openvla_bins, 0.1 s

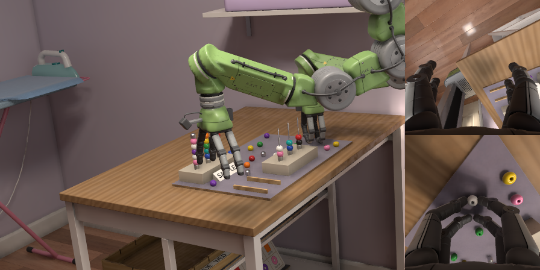R 368 13 2234, 11 96 27, 16 26 -95, 15, tips 19 -15 146, 18 16 146, -18 9 144, -18 -8 144. L 41 73 1661, 11 96 27, -43 -20 88, 126, tips 18 74 147, 18 -74 147, -18 -74 147, -18 74 147. Base. Camera 676, -11 -96 -27

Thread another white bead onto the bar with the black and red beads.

124 117 118 127 121 126 0 128 128 128 128 128 128 128 128 128 128 128 128 128 128 128 128 128 128 255 128 128 128 128 128 128 128 128 128 128 128 128 128 128 128
